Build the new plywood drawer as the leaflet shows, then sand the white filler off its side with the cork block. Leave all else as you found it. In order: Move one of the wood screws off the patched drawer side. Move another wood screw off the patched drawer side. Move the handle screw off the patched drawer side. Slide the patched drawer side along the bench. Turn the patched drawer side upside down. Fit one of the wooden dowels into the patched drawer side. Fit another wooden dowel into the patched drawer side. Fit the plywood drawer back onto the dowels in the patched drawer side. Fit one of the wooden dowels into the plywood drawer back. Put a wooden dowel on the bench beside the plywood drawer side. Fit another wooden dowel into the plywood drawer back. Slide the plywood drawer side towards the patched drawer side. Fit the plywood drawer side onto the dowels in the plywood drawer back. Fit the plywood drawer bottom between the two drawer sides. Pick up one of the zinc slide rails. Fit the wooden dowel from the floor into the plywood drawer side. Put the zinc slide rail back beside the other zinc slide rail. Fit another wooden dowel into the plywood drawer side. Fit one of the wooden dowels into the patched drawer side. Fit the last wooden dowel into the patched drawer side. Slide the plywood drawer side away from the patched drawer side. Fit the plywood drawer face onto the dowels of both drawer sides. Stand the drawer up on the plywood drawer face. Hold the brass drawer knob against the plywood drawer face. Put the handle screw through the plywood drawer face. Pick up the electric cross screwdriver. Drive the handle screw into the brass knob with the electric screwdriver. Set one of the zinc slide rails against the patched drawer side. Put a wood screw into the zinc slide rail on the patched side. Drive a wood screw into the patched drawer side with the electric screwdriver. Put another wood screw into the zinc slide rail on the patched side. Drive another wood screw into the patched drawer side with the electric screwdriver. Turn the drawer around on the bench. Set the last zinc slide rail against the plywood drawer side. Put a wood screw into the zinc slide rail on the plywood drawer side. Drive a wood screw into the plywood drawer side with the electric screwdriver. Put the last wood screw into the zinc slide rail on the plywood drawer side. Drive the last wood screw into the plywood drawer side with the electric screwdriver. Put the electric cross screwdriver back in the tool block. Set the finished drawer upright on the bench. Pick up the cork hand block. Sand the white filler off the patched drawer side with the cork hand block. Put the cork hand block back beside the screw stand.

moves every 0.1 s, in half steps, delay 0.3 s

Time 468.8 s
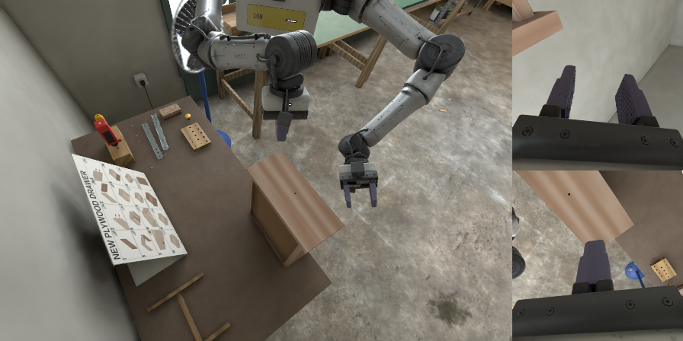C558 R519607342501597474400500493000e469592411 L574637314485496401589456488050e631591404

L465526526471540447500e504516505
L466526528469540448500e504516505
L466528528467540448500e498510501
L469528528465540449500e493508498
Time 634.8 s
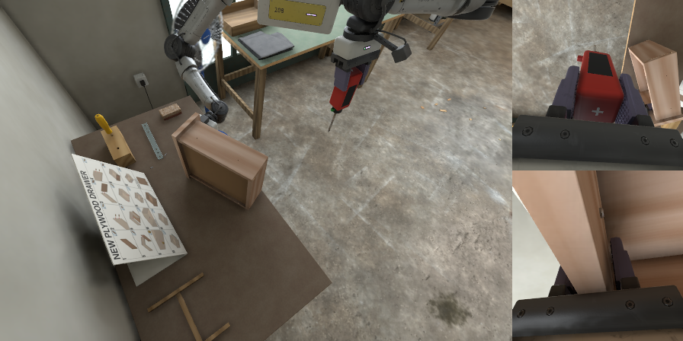C558 R445680396449500414586503449036e423650497 L562593376513598485412504454042e632555414

hold
hold
R509496513500500500505
R518492531
R529490550 L500498500
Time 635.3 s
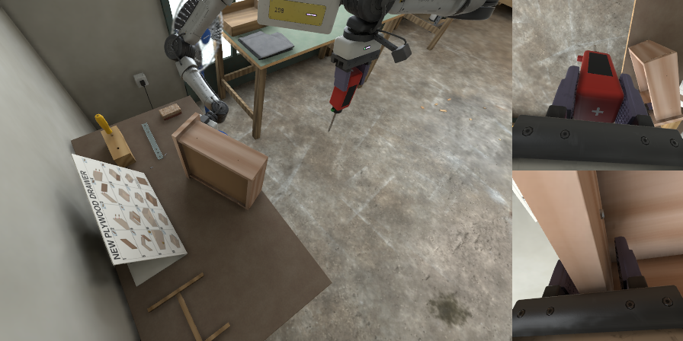C558 R445681397450500414586503450040e423650497 L562593376513598485412504454042e632555414

R539486560
R552476554507500500500e496500518
R562464537517498500500
R569442509526496498500
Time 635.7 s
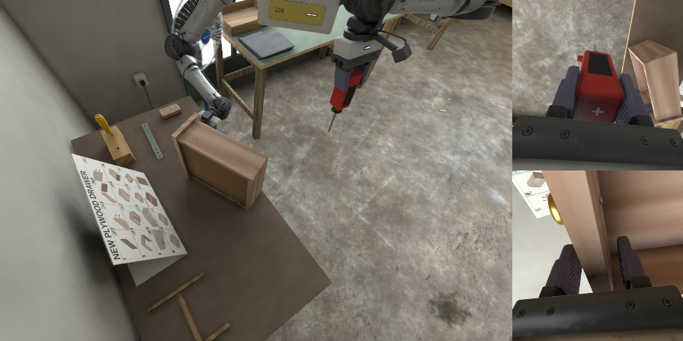C558 R449679403450500414586503450045e422650501 L562593376513598485412504454042e632555414

R571424492533496498500
R554408483536498496500e509492444
R524402482537498493500e498476440
R475410483538496492500e470454460
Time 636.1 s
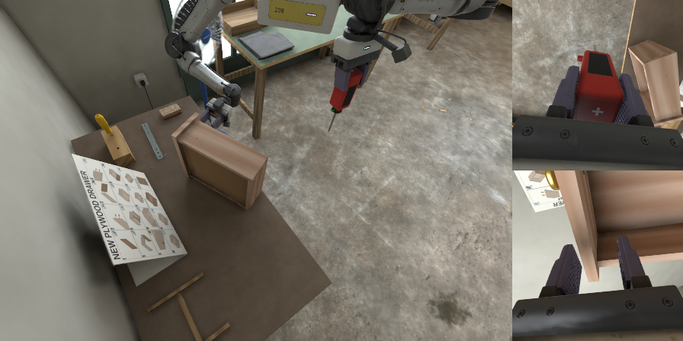C558 R461672411451510413587508451045e422651503 L562593376513598485412504454042e632555414

R435426489540494490500e442430485
R405450495537490490500e423412517
R391472501536486491500e419404545
R386492507535484490500e423398561
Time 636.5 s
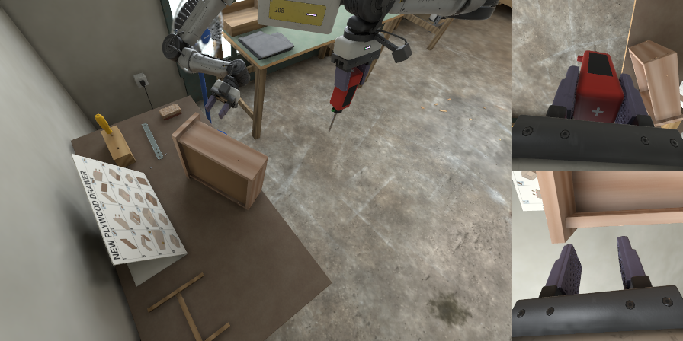C558 R466652408454536419589517457045e421646492 L562593375513598485412504453042e632555414

R385506510535482490500
R387522511536480491500
R389532514534478492500
R394542518534476492500
